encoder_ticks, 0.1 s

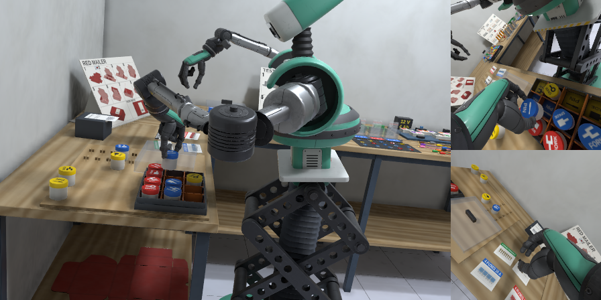R joints 83 101 -57 125 101 -65 2, 417 -341 1044, 1 0 -100, 91 41 1, 16, tips 15 31 124, 24 62 125, 6 62 125, -10 40 66, -22 39 59. L joints 76 62 -67 116 114 -78 -64, 383 139 925, 2 -1 -100, 40 92 0, 25, tips 15 -19 124, 15 -73 126, 6 -45 63, -10 -42 56, -22 -41 51. Torso joints 221. Camera 169 1317 1298, 5 -96 -28, -99 -9 13
2995,3200,1396,3472,3201,1311,2069,16,15,31,124,24,62,125,6,62,125,-10,40,66,-22,39,59,2915,2755,1281,3364,3349,1156,1315,25,15,-19,124,15,-73,126,6,-45,63,-10,-42,56,-22,-41,51,221

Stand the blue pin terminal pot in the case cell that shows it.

2995,3200,1396,3472,3200,1311,2069,16,15,32,124,24,62,125,6,61,125,-10,40,66,-21,39,59,2903,2757,1279,3380,3356,1140,1287,10,16,-31,122,16,-60,124,6,-45,63,-11,-43,56,-21,-41,52,221
